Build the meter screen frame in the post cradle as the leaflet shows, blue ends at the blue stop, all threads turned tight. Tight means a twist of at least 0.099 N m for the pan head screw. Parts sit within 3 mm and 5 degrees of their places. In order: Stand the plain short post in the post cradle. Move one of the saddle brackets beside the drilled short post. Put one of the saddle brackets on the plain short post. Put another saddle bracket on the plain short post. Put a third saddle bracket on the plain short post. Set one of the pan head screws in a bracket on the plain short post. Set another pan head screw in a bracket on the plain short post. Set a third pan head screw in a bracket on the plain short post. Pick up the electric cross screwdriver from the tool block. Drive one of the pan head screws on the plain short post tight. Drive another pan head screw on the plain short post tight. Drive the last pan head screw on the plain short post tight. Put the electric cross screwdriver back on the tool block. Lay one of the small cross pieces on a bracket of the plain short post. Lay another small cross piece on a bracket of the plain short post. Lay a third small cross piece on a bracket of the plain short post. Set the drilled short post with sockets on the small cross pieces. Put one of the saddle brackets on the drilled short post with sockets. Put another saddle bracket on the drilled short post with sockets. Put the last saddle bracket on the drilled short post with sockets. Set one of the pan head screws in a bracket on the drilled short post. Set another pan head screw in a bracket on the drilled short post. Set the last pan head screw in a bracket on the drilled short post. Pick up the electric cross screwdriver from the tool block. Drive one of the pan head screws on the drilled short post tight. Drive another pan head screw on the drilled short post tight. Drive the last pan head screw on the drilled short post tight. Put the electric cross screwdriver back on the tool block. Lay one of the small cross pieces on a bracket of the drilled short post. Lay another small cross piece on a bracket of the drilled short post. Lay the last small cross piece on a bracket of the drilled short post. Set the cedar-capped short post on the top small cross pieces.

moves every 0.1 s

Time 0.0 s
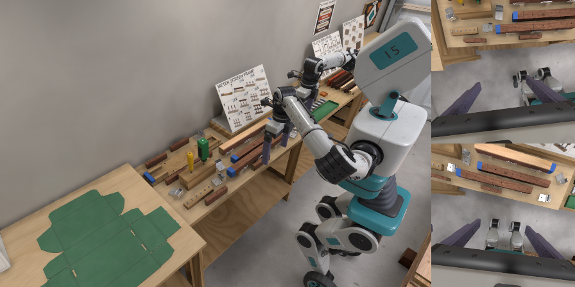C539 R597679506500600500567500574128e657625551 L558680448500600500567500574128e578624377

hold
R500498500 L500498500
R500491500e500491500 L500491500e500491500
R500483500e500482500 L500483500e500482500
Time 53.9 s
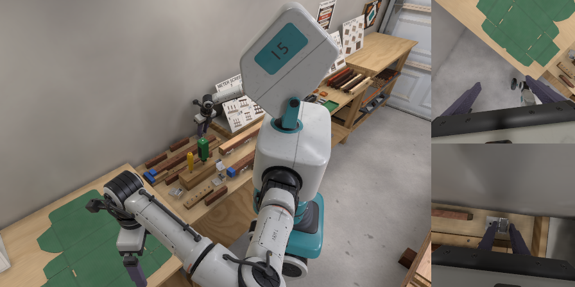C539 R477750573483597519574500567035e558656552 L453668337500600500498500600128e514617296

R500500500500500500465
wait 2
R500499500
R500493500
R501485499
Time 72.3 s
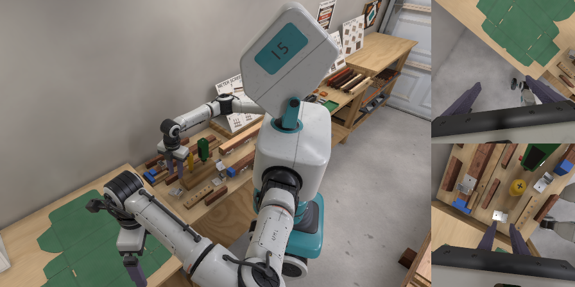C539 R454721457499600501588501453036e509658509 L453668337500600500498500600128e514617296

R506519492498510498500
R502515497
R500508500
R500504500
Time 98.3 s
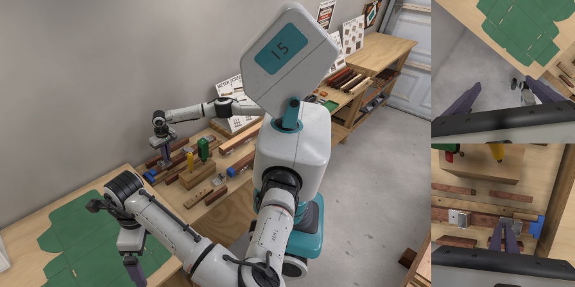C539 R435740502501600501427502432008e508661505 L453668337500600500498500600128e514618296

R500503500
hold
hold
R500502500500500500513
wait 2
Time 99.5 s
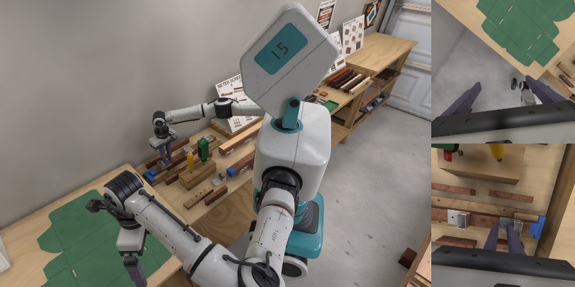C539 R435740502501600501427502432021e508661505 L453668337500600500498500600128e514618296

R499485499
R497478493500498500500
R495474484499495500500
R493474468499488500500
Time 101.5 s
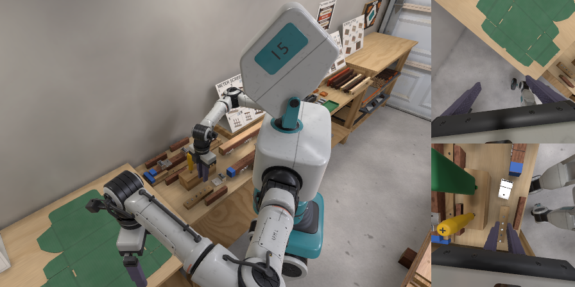C539 R484728459500600500569500428021e520660525 L453668337500600500498500600128e514618296

R502510502
R500505500
hold
R500501500
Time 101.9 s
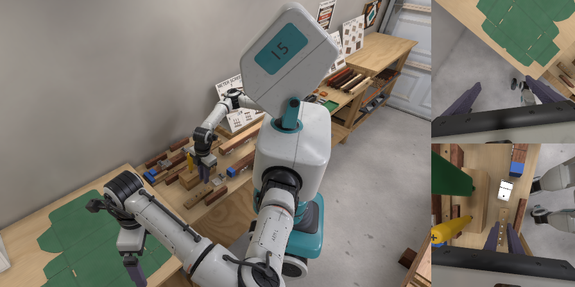C539 R485731460500600500569500428021e520661526 L453668337500600500498500600128e514618296

hold
hold
hold
R500505500
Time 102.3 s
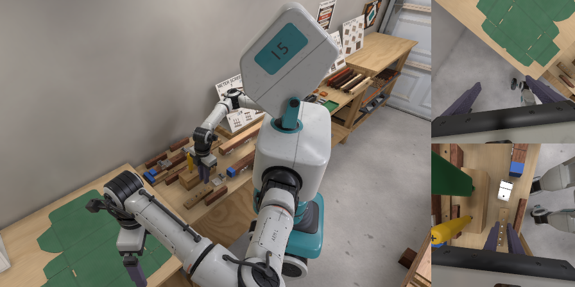C539 R485731460500600500569500428021e520661526 L453668337500600500498500600128e514618296

R501512500
R501523500
R500530501
R500530500
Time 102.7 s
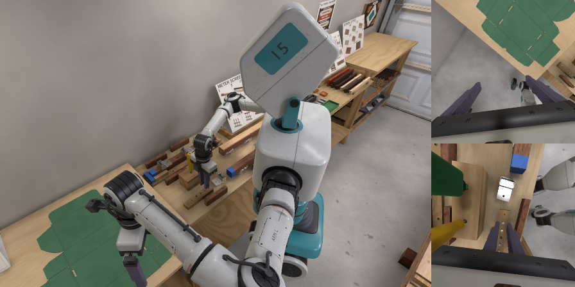C539 R485740460501600500569500428021e521665525 L453668337500600500498500600128e514618296

R500525500
R500516500
R500509500
R500504500
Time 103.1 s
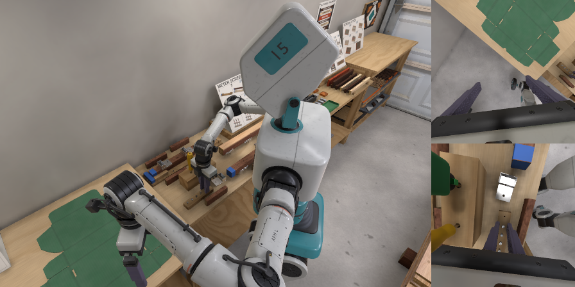C539 R485748460501600500569500428021e522669524 L453668337500600500498500600128e514618296

R500502500
hold
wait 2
R500500500500500501479
hold
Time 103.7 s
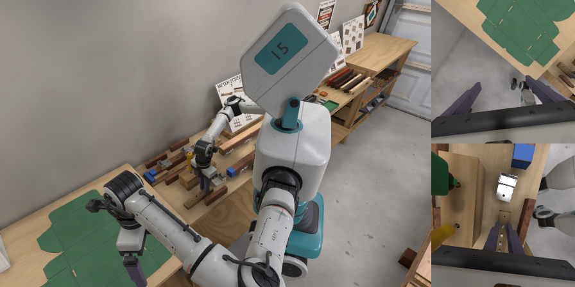C539 R485749460500600500569500428021e522670524 L453668337500600500498500600128e514618296

hold
hold
hold
hold
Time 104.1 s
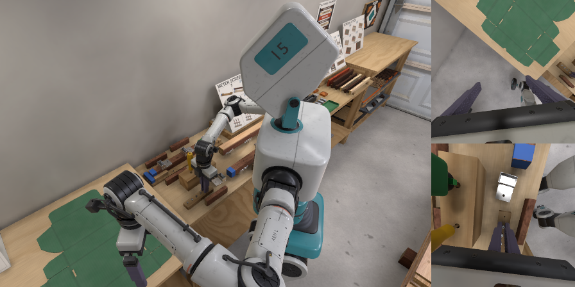C539 R485749460500600500569500428008e522670524 L453668337500600500498500600128e514618296

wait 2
R500496500
R500489500
R501480501
R504470503500501499500
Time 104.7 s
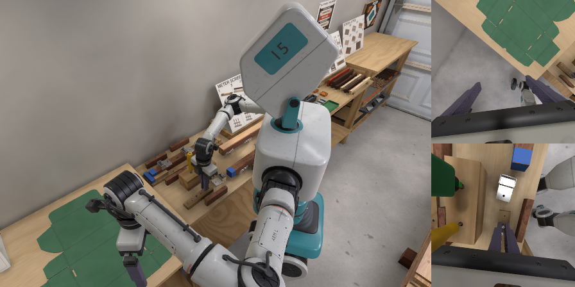C539 R485744460499600500569501428008e522667525 L453668337500600500498500600128e514618296

R511462510500505499500
R520458521500511500500
R527462534500517499500
R529469544500521499500
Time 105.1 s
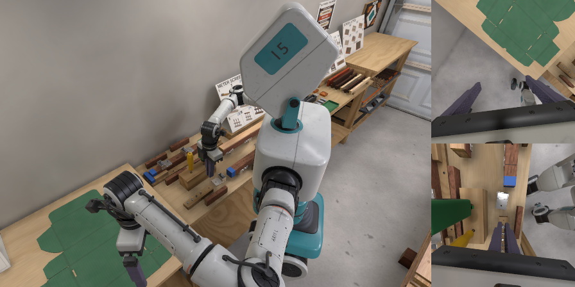C539 R491729466499600500560501420008e529660535 L453668337500600500498500600128e514618296

R525476550500525499500
R519481554500528498500
R509485556500531498500
R499488557500532499500
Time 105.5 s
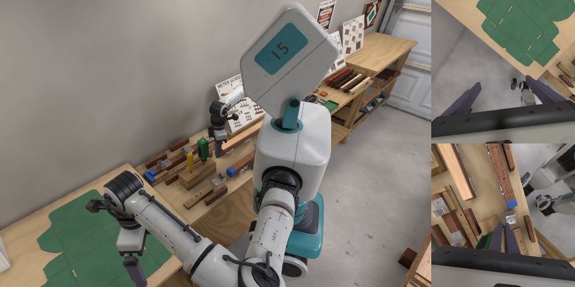C539 R501719488500600499526499403008e550654549 L453668337500600500498500600128e514618296

R488491555501533500500e529488512
R478494551501533500500
R467497545501532500500
R458500540501531500500
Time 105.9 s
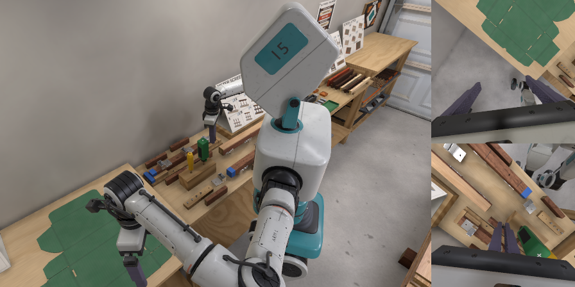C539 R493715514500600499470499405008e557651552 L453668337500600500498500600128e514618296

R451503533501529500500
R446507526501527500500
R448513517501523501500
R455519509501517501500
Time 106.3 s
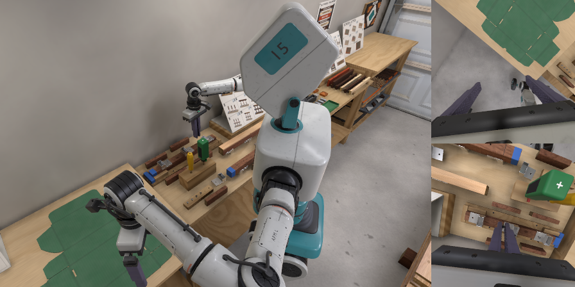C539 R471718526502600498435500424008e543653546 L453668337500600500498500600128e514618296

R468522504501511501500
R483524501
R494520500501501502500
R499511499
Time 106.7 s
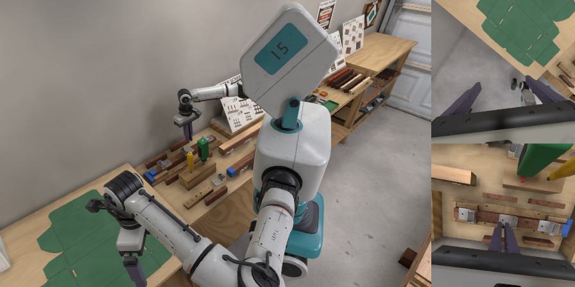C539 R462727527501600499427500432008e536657541 L453668337500600500498500600128e514618296

R499504499
R500502500
R500502500
hold
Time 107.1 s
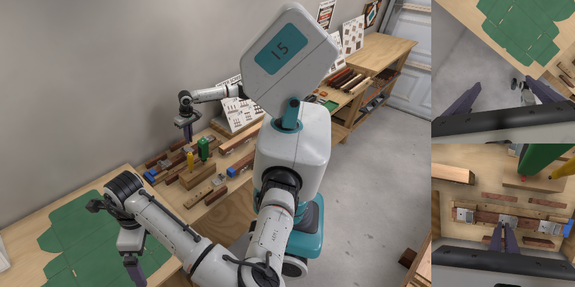C539 R462728527500600499427499431008e536657541 L453668337500600500498500600128e514618296

hold
hold
R500504500
R500508501
R501515502
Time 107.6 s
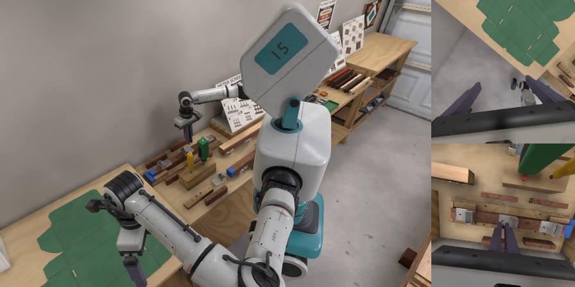C539 R462730527500600499427500431008e536658541 L453668337500600500498500600128e514618296

R500519502
R500517501
R500513500500500501500
R500509500
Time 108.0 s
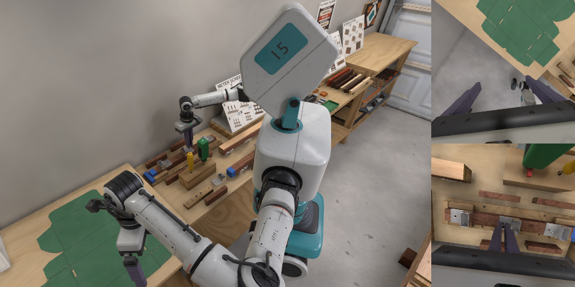C539 R462737528500600499427499431008e536661541 L453668337500600500498500600128e514618296

R500506500
R500503500
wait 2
R500501500
R500499500
hold
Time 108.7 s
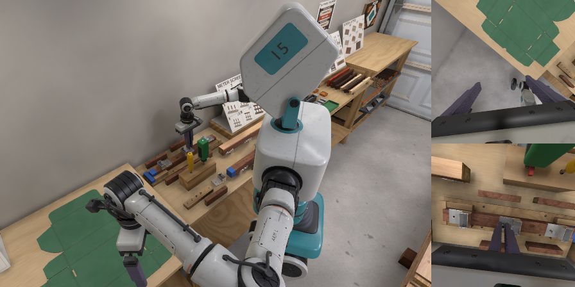C539 R462738528499600499427499431008e536661541 L453668337500600500498500600128e514618296

hold
R501501500
R501503500
hold
hold
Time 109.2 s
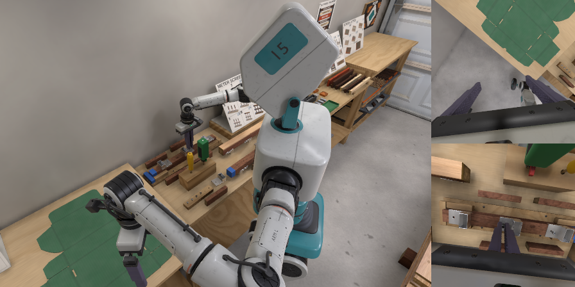C539 R463739528499600499427499431008e537662541 L453668337500600500498500600128e514618296

hold
R500501500
R500503500
R500504500
R500503501
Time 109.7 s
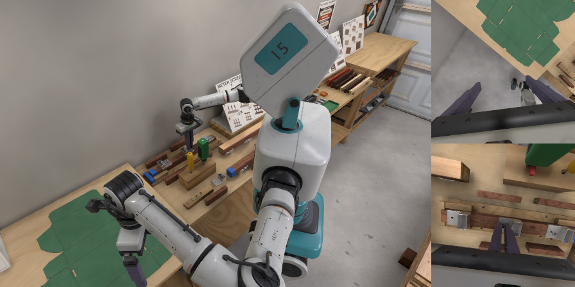C539 R463740528499600499427499431008e537662540 L453668337500600500498500600128e514618296

R500502500500500500500
hold
hold
R500502500500500500513
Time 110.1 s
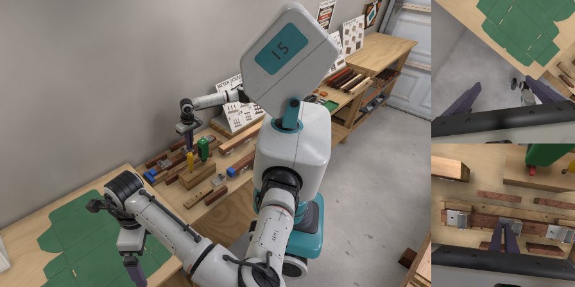C539 R463740528499600499427499431008e536662540 L453668337500600500498500600128e514618296

hold
hold
hold
hold
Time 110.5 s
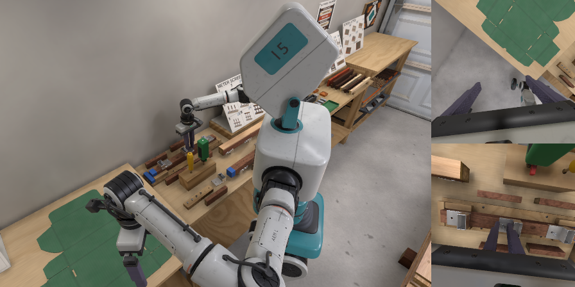C539 R463740528500600499427499431021e536662540 L453668337500600500498500600128e514618296

hold
hold
hold
R500493500
R499485500
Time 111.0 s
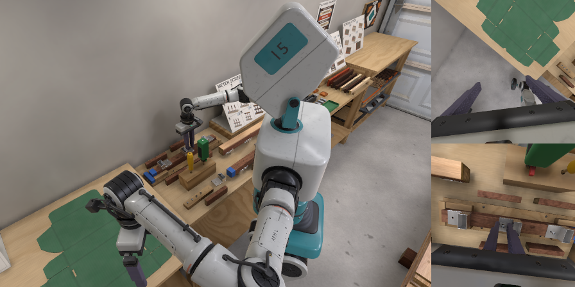C539 R463738528499600499427499431021e537662541 L453668337500600500498500600128e514618296

R495478496500498500500
R488474490500496500500
R476473477500492500500
R468476464500488500500
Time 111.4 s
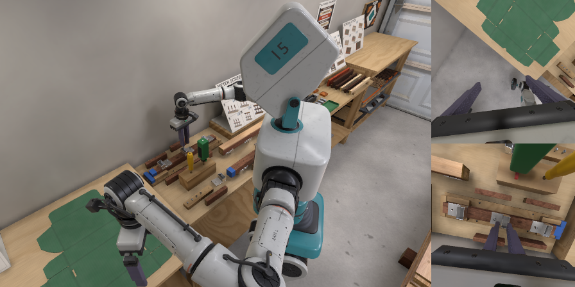C539 R457729523499600499432499427021e531658538 L453668337500600500498500600128e514618296

R467481452500484500500
R472484446501482500500
R480488442501480500500
R490490440501479500500
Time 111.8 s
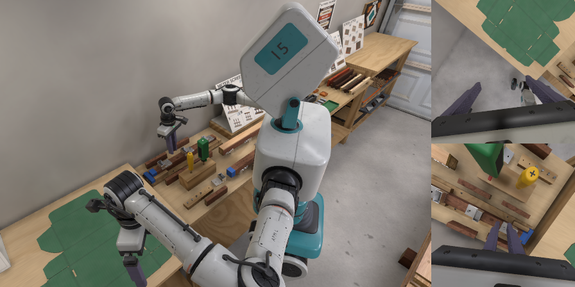C539 R444721497500600499457500409021e516654523 L453668337500600500498500600128e514617296

R502492439500478501500
R513494440500477501500
R526497445500477500500
R536499450500478500500
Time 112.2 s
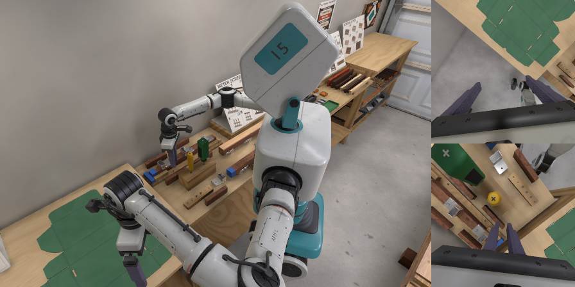C539 R451719472499600500491500400021e512654516 L453668337500600500498500600128e514617296

R545503457499479499500
R551506464499481499500e505503508
R552511473500484499500
R548516482500487499500
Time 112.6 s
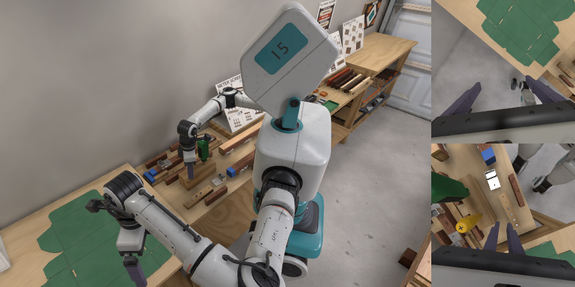C539 R472722457499600501518501402021e514655519 L453668337500600500498500600128e514617296

R534522490499492499500
R520524496499496499500
R509518499
R503510501
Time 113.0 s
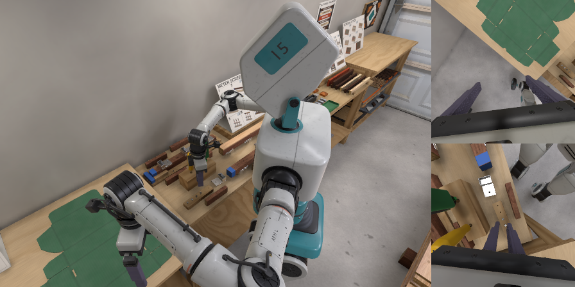C539 R480730455500600500524500403021e516660521 L453668337500600500498500600128e514618296

R500504500
R499502500
R500501500
hold
hold
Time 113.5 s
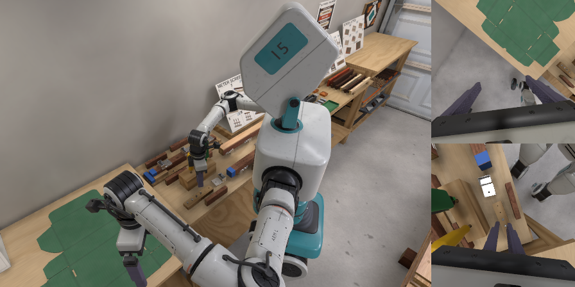C539 R480731455500600500524500403021e517661521 L453668337500600500498500600128e514618296

hold
R500506500
R500513501500499500500
R500523501
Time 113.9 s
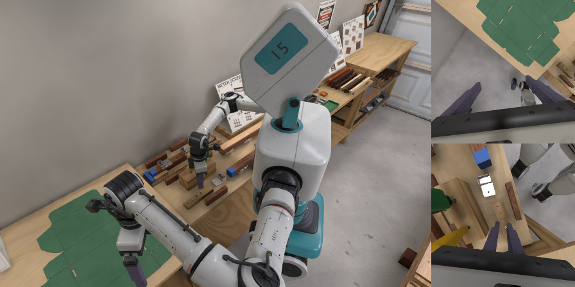C539 R480735455500600500525500403021e517662521 L453668337500600500498500600128e514618296

R500530501
R500530499
R500525500
R500516500
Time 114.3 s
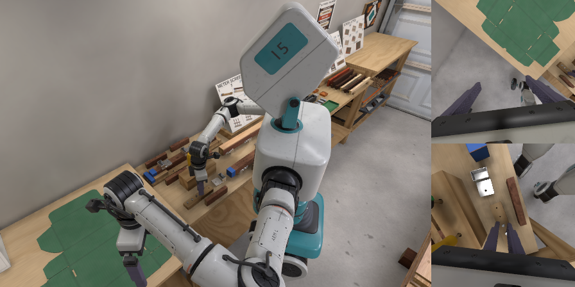C539 R480747455500600500525500403021e518668519 L453668337500600500498500600128e514618296

R500509500
R499504500
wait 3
R500500500500500500479
hold
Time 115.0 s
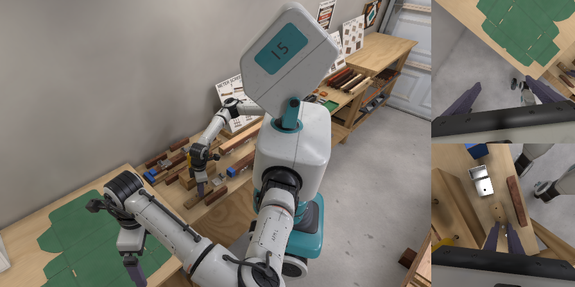C539 R480749455500600500525500403021e518669519 L453668337500600500498500600128e514618296

hold
hold
hold
hold
R500496500
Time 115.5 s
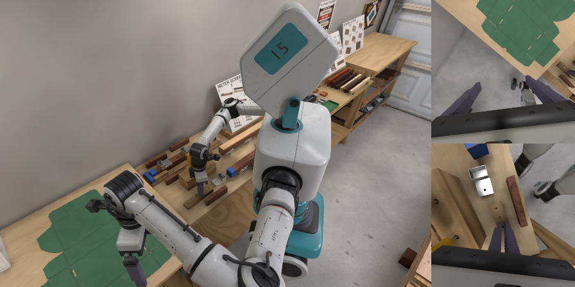C539 R480749455500600500525500403008e518670519 L453668337500600500498500600128e514618296

R500490500
R502482501
R506475503500501500500
R517472509500504500500
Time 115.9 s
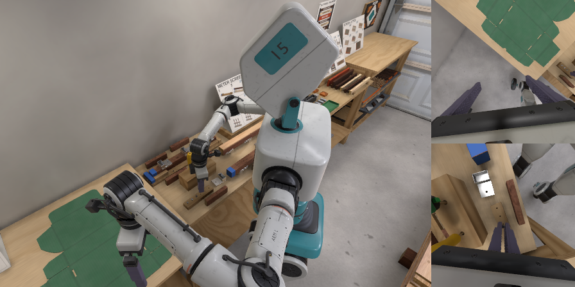C539 R481741456500600500524500403008e518666521 L453668337500600500498500600128e514618296

R530472519500508499500
R540475530500512499500
R543478539500514499500
R541482546500516499500
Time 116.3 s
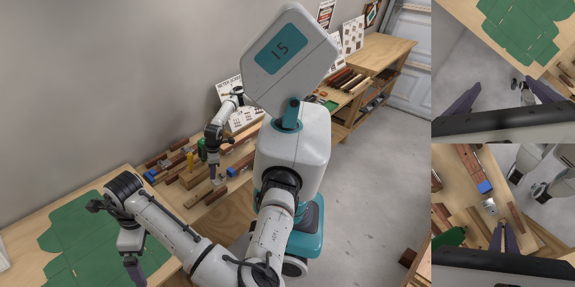C539 R497730467499600499508500400008e530661536 L453668337500600500498500600128e514618296

R536484551501517498500
R530485556501517498500
R523486559500518499500
R516487561500518499500e564481524
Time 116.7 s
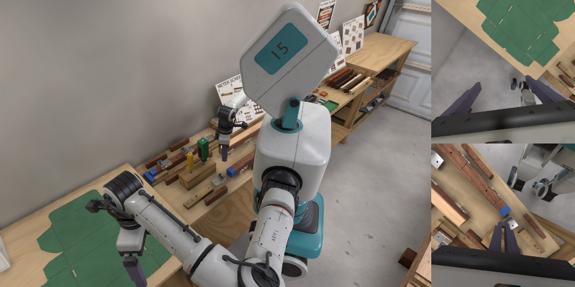C539 R510723491499600499482499402008e556655551 L453668337500600500498500600128e514618296

R509488563501518499500
R500489563501519499500
R493491563501519499500
R485493562501518500500
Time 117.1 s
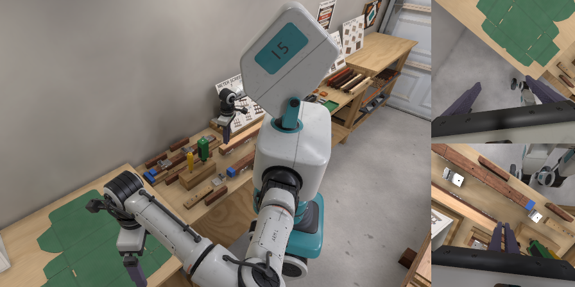C539 R512718518500600499455500410008e577650555 L453668337500600500498500600128e514618296

R477495560501517500500
R470498556501516500500
R464503552501515501500
R463509543501513501500
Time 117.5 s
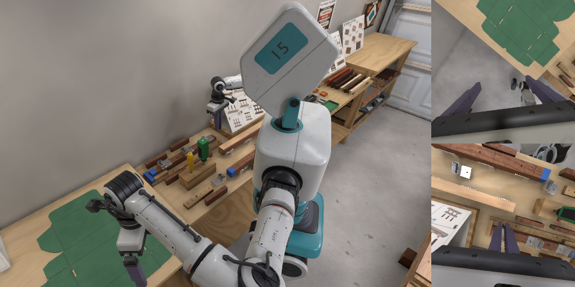C539 R502717540501600499437500422008e574650555 L453668337500600500498500600128e514618296

R467516531502510501500e471504496
R476520519502507501500
R487521509
R496518502
